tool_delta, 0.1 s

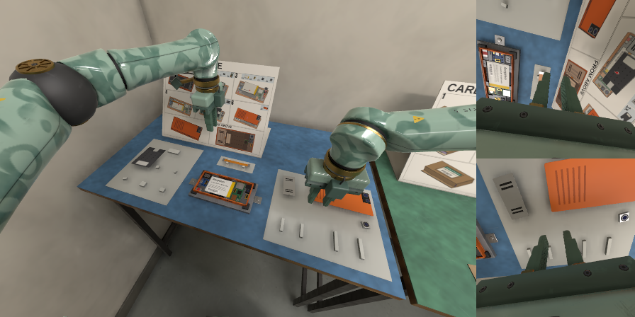R 205 390 233, 0 100 1, 98 1 -22, 26. L -85 330 470, -1 100 -1, 31 1 95, 19. Base. Head 8 46. Camera 455, 0 72 70, 100 0 0

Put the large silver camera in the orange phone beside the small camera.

R494562502499499497500 L500500500 B500500500
